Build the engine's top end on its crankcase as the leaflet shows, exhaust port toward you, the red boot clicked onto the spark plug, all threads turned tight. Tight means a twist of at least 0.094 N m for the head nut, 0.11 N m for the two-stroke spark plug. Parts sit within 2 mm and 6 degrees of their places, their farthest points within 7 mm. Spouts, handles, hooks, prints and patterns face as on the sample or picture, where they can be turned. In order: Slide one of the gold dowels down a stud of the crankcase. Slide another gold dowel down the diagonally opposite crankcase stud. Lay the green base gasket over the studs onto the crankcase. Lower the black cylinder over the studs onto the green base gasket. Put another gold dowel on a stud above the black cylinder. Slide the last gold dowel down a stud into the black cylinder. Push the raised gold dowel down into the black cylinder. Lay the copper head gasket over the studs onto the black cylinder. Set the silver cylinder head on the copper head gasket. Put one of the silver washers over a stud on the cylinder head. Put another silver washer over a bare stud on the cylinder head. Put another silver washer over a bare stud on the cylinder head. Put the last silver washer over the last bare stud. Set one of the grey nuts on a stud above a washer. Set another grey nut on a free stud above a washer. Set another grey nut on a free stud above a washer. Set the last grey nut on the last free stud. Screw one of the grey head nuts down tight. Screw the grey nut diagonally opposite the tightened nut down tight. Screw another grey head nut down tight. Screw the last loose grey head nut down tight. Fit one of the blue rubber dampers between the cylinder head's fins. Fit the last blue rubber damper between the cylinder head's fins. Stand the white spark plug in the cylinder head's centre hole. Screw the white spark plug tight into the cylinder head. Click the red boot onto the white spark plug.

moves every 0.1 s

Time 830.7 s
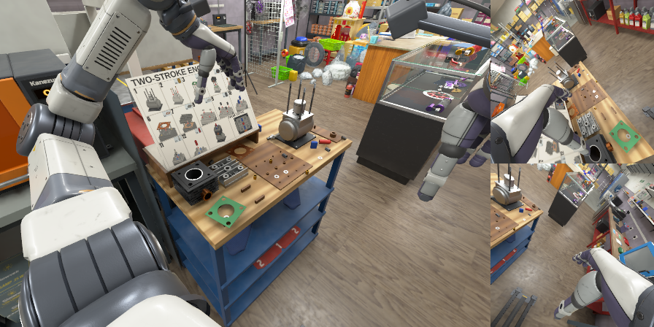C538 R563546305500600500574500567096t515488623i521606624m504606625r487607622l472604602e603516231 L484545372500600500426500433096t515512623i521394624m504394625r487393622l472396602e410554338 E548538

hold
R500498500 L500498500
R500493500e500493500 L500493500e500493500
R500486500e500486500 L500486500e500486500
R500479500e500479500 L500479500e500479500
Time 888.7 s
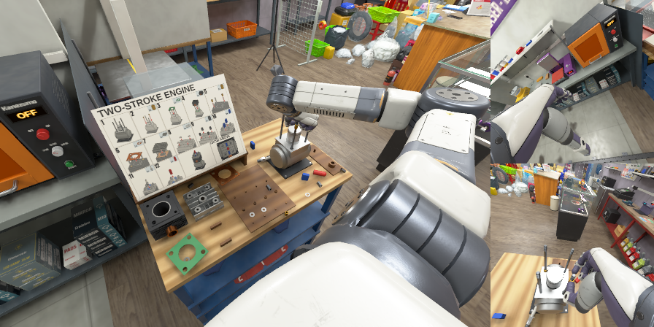C546 R541614401491593536597500524007t517531607i518563608m507543574r490540566l479539559e591561336 L355542209500600500570500429096t515512623i521394624m504394625r487393622l472396602e392551136 E456547

hold
Ri501495500
hold
Rt500501500i500498500
Rt500497499i500499499
Rt501504496i501493496m500500499r500500499l500500499
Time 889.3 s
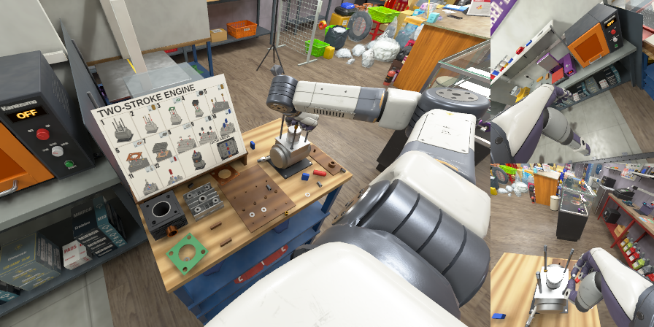C546 R541614401491593536597500524001t517534606i518557608m507543574r490540566l479539559e591561336 L355542209500600500570500429096t515512623i521394624m504394625r487393622l472396602e392551136 E456547

Rt502512493i503487492m500500497r500500497l500500497
Rt502518489i504482488m500500497l501500497
Rt502515491i504484489m500500497r500500497
Rt502514492i504484490m500500497r500500497l501501498
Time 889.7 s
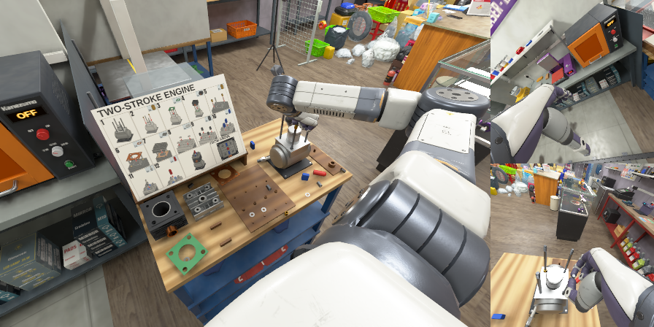C546 R541614401491593536597500524000t518537605i519555608m507543570r490540562l479540556e591561336 L355542209500600500570500429096t515512623i521394624m504394625r487393622l472396602e392551136 E456547

Rt501512494i503486492m500500497l500500498
R499502500t501509495i502488493m500500497r500500497l500500498
R499506500t501507496i502490494m500500497l500500498
R499510500t500505498i501493496m500500497r500501497l500501498
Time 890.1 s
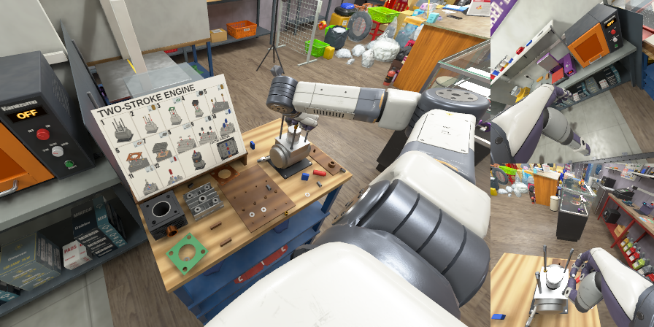C546 R541614401492593537597499524000t518537605i520555608m507544566r491540559l479540553e591561336 L355542209500600500570500429096t515512623i521394624m504394625r487393622l472396602e392551137 E456547

R499514500t500503499i500494497m500500497l500501498
R499518500t500503499i500495498m500501498l500501498
R498521500t500505498i500493498r499501499
R499525500t500507498l500501499
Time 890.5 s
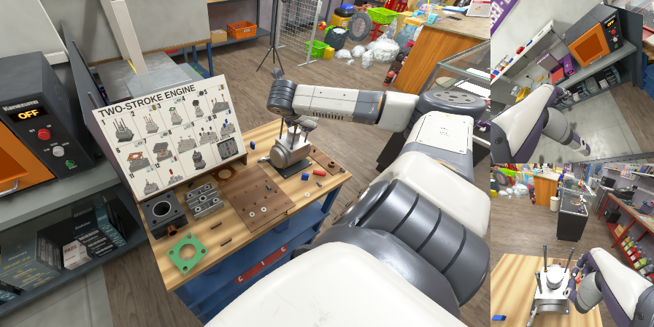C546 R542615402492592538597499523000t518536603i519555606m507544563r490541557l478541551e591562337 L355542209500600500570500429096t515512623i521394624m504394625r487393622l472396602e392551138 E456547

R499528500i501491497r499501500
R499531500m500500501l500500501
R499534500t500508498i502490497m500500502r500500501l501499502
R499534501r500500502
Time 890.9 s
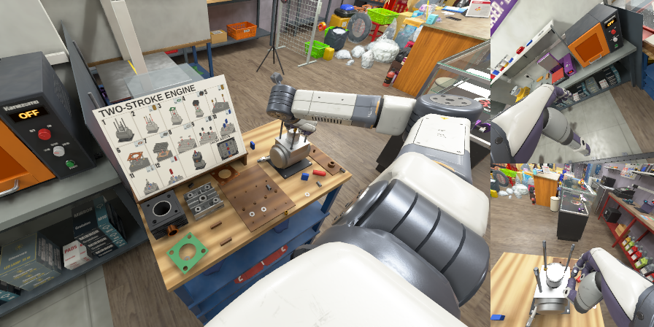C546 R542619402491592539597499523000t520537603i520556605m507544565r490542558l478541552e591564338 L355542210500600501570500429096t515512623i521394624m504394625r487393622l472396602e392551138 E456547

R499534501t499509498i502489497m500500502
R499534502t499510498l500500501
R499536502i499488497
R499538502
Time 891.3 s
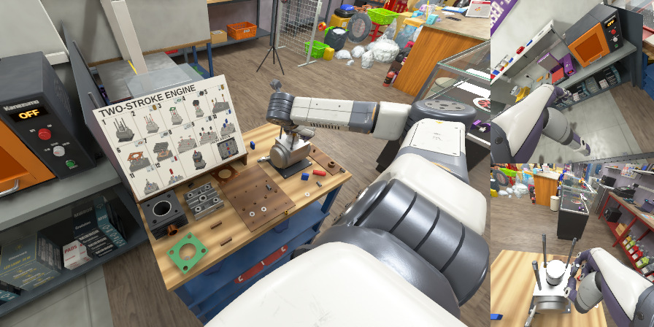C546 R542624402491592539597499523000t519537602i520556605m507544566r490542559l478541554e591567337 L355542210500600501570500429096t515512623i521394624m504394625r487393622l472396602e392551138 E456547

R499539502t500511497i499487495
R499540501i502486495
R498531503t501512495i502486493
R499527501t503513494i501485492m500500499r500500499l501500499
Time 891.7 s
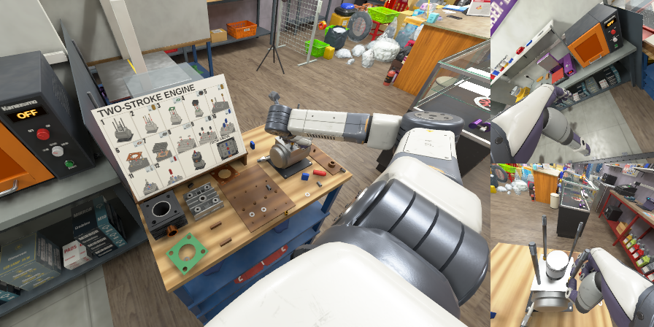C546 R541634401491592537597499524000t517537604i520555607m507544566r490542559l478541554e589572336 L355542209500600500570500429096t515512623i521394624m504394625r487393622l472396602e392551137 E456547

R499527500
R499529500m500500498r500501498l500501498
R499533501t501512495i502486493m500500498r500501498
R499537501r500501498
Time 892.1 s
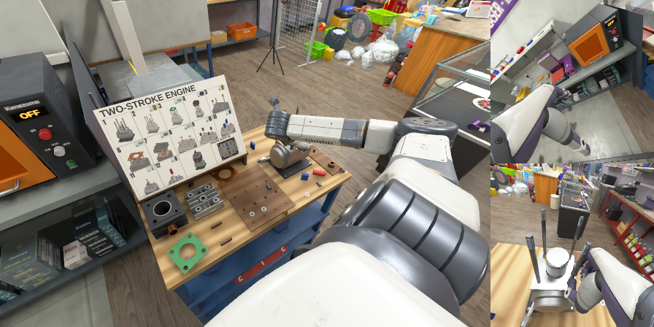C546 R542636403492592539597499523000t518537602i519556605m507544564r490543557l478542552e589576337 L355542210500600501570500429096t515512623i521394624m504394625r487393622l472396602e392551139 E456547

R499539501t502516494i503483492
R499534502t501516494i502482492
hold
Rt501517494
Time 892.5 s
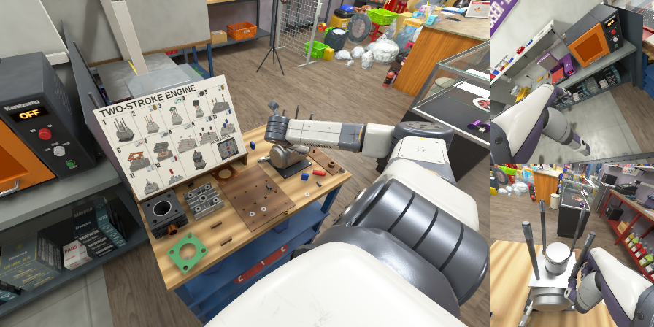C546 R542640403492592539597499524000t519537602i519556604m507544564r490543556l478542551e588578337 L355542210500600501570500429096t515512623i521394624m504394625r487393622l472396602e392551139 E456547

Rt501517493i503481491
Rt502518493r500500501
R499525502t501513495i502486494
R499521502t500504499i500495499r500500499
R499515502t500499500i500501500r500500499
R499506502t500496501i500502501
R500496502t500494504i500504502
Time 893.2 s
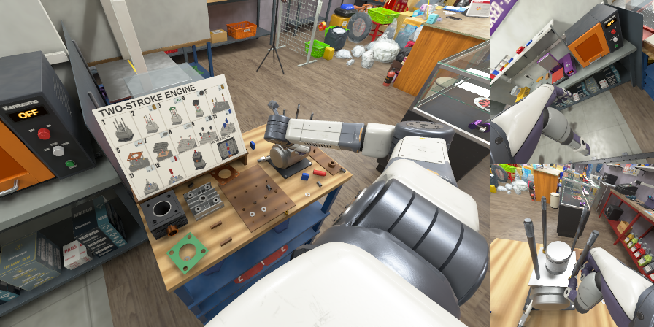C546 R542640401492593537597499524000t519537600i520557602m507544564r490543556l478542551e588577335 L355542209500600500570500429096t515512623i521394624m504394625r487393622l472396602e392551137 E456547

R500487501
R500481501t499498501
R499482499t499498501i499503502m500499505r500499502l501498502
R500488499t499497501i499504502m500500506r500498506l500499502
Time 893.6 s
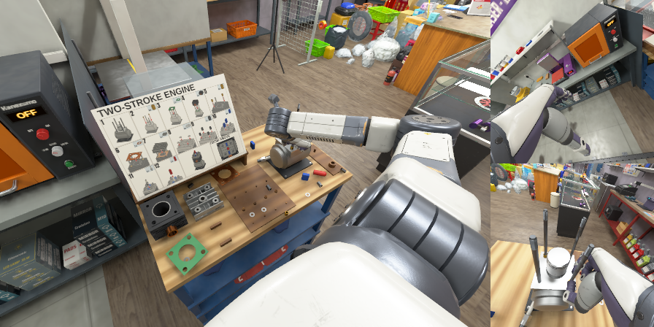C546 R541635401491593536597500524006t518532604i519562605m507544565r490542557l478541552e589574335 L355542209500600500570500429096t515512623i521394624m504394625r487393622l472396602e392551136 E456547

R500495500t500497502i499503502m499500506r500500505l501498505
Ri499502501m499500506r500499503l500500504
Rr500500502l500499502
Rt499499501m500500503r500500502l500500502
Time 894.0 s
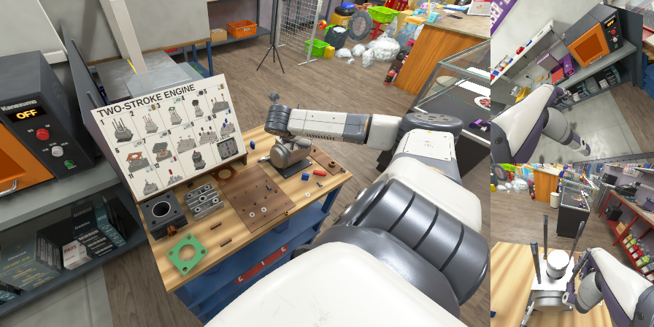C547 R541634401491593536597500524010t518529606i518565607m506543573r490541562l478540556e589573335 L355542209500600500570500429096t515512623i521394624m504394625r487393622l472396602e392551136 E456547

Rr500500502
Rr500500502
Rl500500502
Rr500500502
Rr500499501l501500501
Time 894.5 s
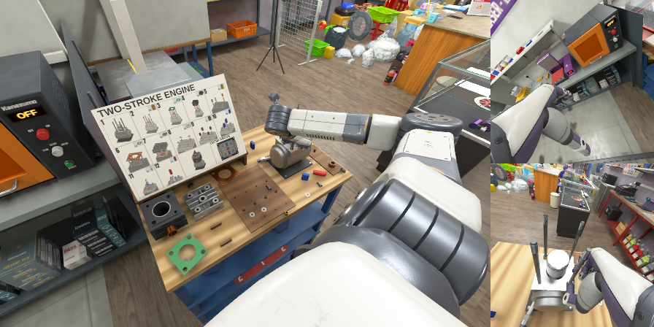C547 R541634401491593536597500524011t517528606i518565607m506544574r490541565l478540559e589573335 L355542209500600500570500429096t515512623i521394624m504394625r487393622l472396602e392551136 E456547

R500501500r500499501
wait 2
Rl500499500
hold
Rt500501500
R500503500t500503499i500497499
R500508500t502512495i502490495m500500498r500500498l500501498
R500512500t501505498i501495498m500500499r500500499l500501500
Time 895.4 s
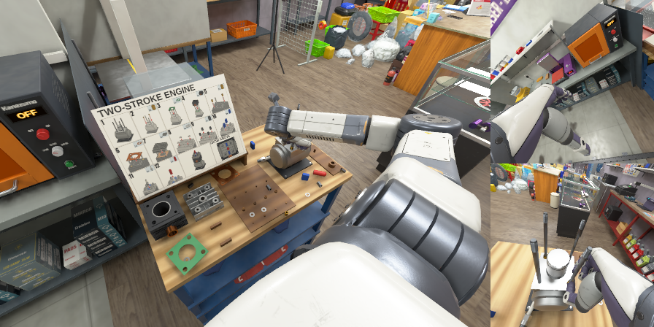C546 R541635401491593536597500524005t518533605i518562606m506544573r490540566l479539559e589574335 L355542209500600500570500429096t515512623i521394624m504394625r487393622l472396602e392551136 E456547

R500513500t502512495i502490496m500500498r500501498l500501498e499503500
R500509500t500498501i500500502m500500501r500500501l500500501e499500501
Rt500502500i500497500m500500498r500500498l500500498
Rt500501500m500500497r500500497l501500498
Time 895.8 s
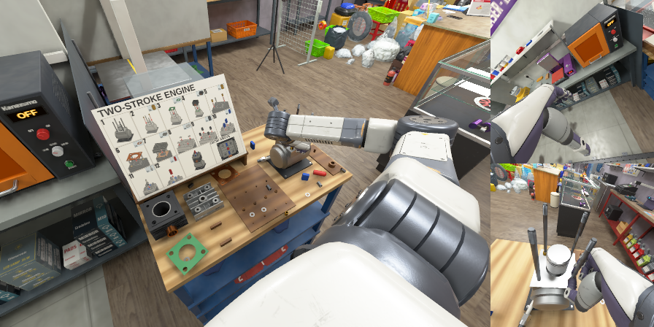C546 R541638401491593536597500524000t518537604i519557605m506543572r490540565l478540558e589575335 L355542209500600500570500429096t515512623i521394624m504394625r487393622l472396602e392551137 E456547

Rt500502500i500496500
Ri500497500m500500497r500500497l501501498
Rt500503499i501496499m500500497r500500497l500500498
Rt501510495i502490495m500500497l500500498
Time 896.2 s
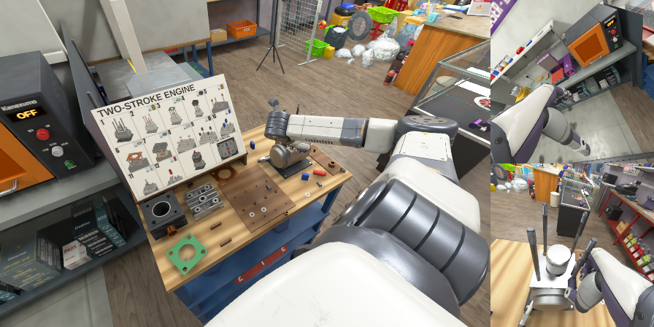C546 R541638401491593536597500524000t518537604i519556606m506544568r490540560l479540555e588574335 L355542209500600500570500429096t515512623i521394624m504394625r487393622l472396602e392551137 E456547

Rt502515492i503486492m500500497r500501498l500500498
Rr500501498l500501498
R499502501i503485491m500501498l500501498
R500505501t502514493i503486492m500501498r499501498
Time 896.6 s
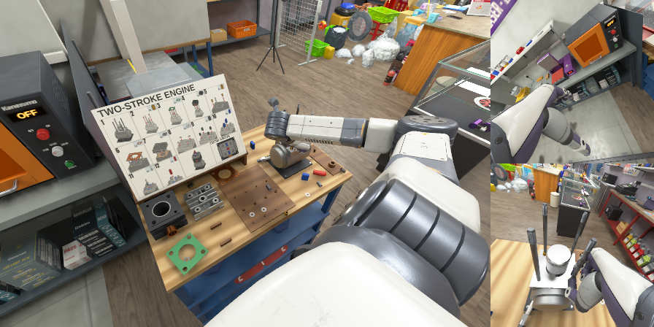C546 R541638401491593536597500524000t518538604i519556606m506544565r491541558l479541552e588575335 L355542209500600500570500429096t515512623i521394624m504394625r487393622l472396602e392551137 E456547

R500509501t502513493l500501499
R500513501t502512494i503487493
R499518501t501511494i502488493r500501499
R499521501
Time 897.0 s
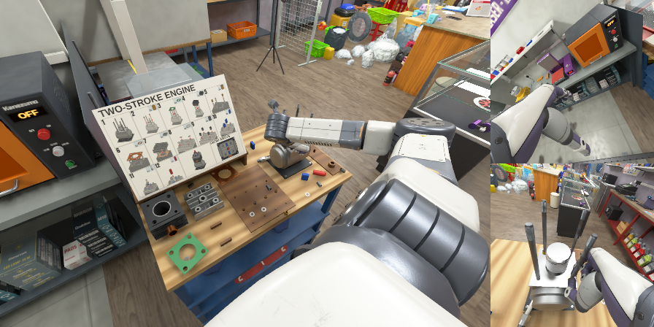C546 R541640402492592537597499524000t519538603i521557606m506545563r490542556l478542551e588576336 L355542209500600500570500429096t515512623i521394624m504394625r487393622l472396602e392551138 E456547

R499522502i502488494r500501499
R500526503t500516493i500484492
R500529502t501519491i501481490
R500531501t502522489i503478488
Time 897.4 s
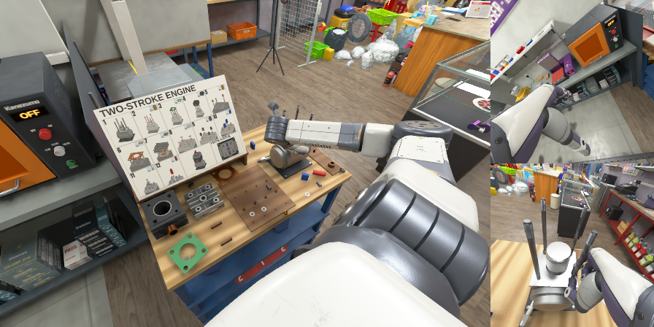C546 R542641403492592539597499524000t519538602i520557604m506545563r490543556l478542551e588577337 L355543210500600501570500429096t515512623i521394624m504394625r487393622l472396602e392551139 E456547

R500532501t503523488i504477487
R500532501t503524487i504476486
hold
hold
R500530501t503523488i504476488
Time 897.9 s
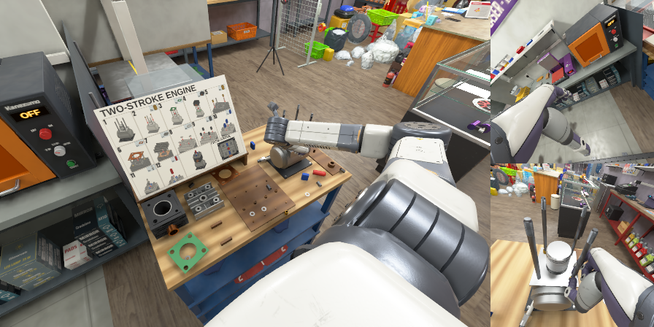C546 R542641403492591540597499524000t519538601i520558603m506545563r490543556l478542551e588578337 L355543210500600501570500429096t515512623i521394624m504394625r487393622l472396602e393551139 E456547

R500526501t501511496i502487496
R500520501t500499500i500499500
R500510501t500498501i500502501
R500499501t500496501i500503501
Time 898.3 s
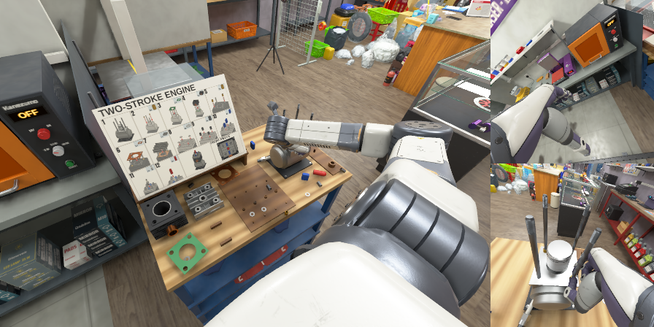C546 R541641401491593537597499524000t519537599i519558601m506545563r490543556l478542551e588577335 L355542209500600500570500429096t515512623i521394624m504394625r487393622l472396602e392551137 E456547

R501488500499500501500
R501480500i500503502
R501478499t499497502i499502502m500499504r500499502l500499501
R500485499t499496504i499503503m500499507r500498506l501498505
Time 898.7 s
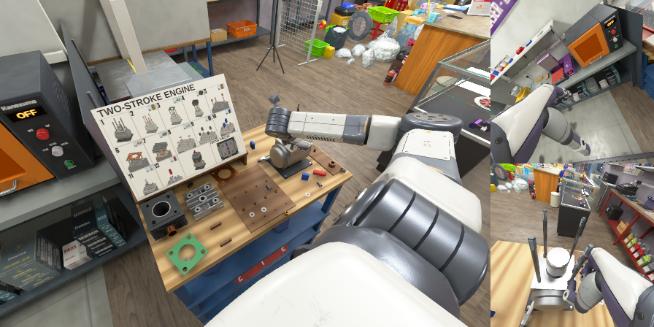C546 R541635401491593537597500524004t519533601i519561604m506544564r490543556l478542551e589573335 L355542209500600500570500429096t515512623i521394624m504394625r487393622l472396602e392550136 E456547

Rt499496504i499503503m500499507r500499505l500499503
R500499501t499497503i499503502m500500506r500499503l501499505
Rm500500504r500500502l500499504
Rt500499501i500501501r500500502
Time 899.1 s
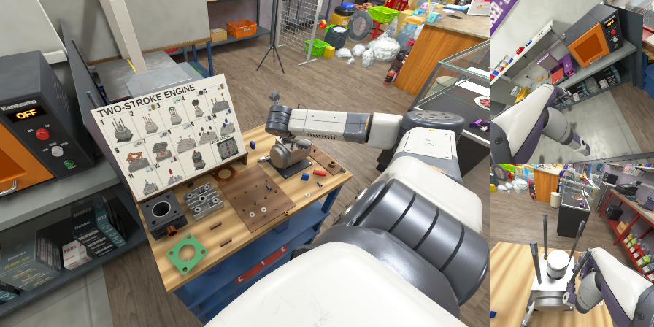C547 R541634401491593537597500524010t517529606i518565607m506543573r490541562l478539558e589572335 L355542209500600500570500429096t515512623i521394624m504394625r487393622l472396602e392551136 E456547

Rt500499501m500500502r500500502
Ri500500501r500500502l501500501
Rr500500502
R500500499r500500502
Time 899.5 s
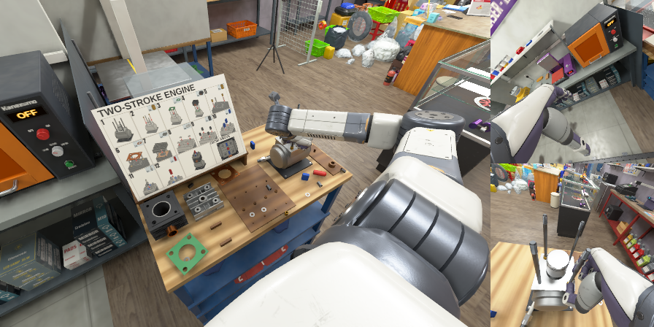C546 R541634401491593537597500524011t518529606i518566608m506543574r490541565l479539559e589572335 L355542209500600500570500429096t515512623i521394624m504394625r487393622l472396602e392551136 E456547

R501497496
R502493490r500499501
R504488484
R504486481
